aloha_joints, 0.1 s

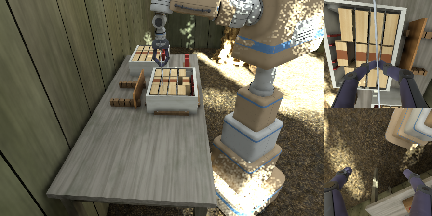R joints 108 46 -117 118 -72 4 52, 340 -308 236, 0 0 -100, -30 95 0, 111, tips 0 -64 147, 0 63 147. L joints 110 55 -121 97 -74 9 11, 384 418 240, 0 1 -100, 49 87 1, 0, tips 0 6 145, 0 -7 146. Torso joints 631. Base. Camera -564 991 728, 70 -41 -58, -53 -84 -4
[1.915, 0.951, -2.104, 1.693, -1.299, 0.154, 0.195, 0.00, 0.000, 0.006, 0.145, 0.000, -0.007, 0.146, 1.889, 0.801, -2.040, 2.062, -1.259, 0.077, 0.913, 0.88, 0.000, -0.064, 0.147, 0.000, 0.063, 0.147, 0.631, 0.000, 0.000, 0.000]

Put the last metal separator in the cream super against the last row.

[1.901, 0.900, -2.061, 1.848, -1.290, 0.129, 0.367, 0.00, 0.000, -0.006, 0.138, 0.000, 0.015, 0.134, 1.889, 0.802, -2.040, 2.062, -1.258, 0.077, 0.913, 0.87, 0.000, -0.064, 0.147, 0.000, 0.063, 0.147, 0.632, 0.000, 0.000, 0.000]
